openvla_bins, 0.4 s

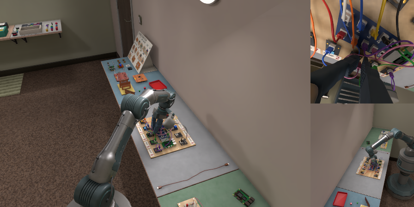R -3 178 1489, -31 90 32, 55 44 -71, 9. Base. Camera 1063, -3 -81 -58

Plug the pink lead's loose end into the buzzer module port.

126 126 136 128 128 128 19 128 128 128
